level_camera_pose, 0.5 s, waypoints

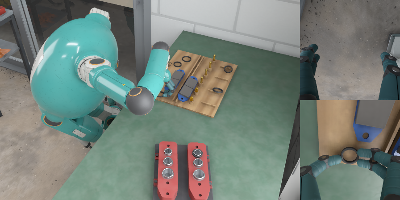R 42 946 1060, 1 100 1, 97 -1 -23, 29, tips 0 -25 129, 12 21 131, -12 21 131. L -270 1595 1611, 0 100 0, 7 0 -100, 126, tips 0 75 145, 12 -74 147, -12 -74 147. Base. Camera 1812, 0 68 73, 100 0 0
R511736515501600501597499477029t500500500i500500500m500500500 L432899653500600500507500400126t500500500i500500500m500500500 B500500500

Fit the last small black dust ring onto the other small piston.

R512721490501600500598499482014t500503499i500497499m500498499
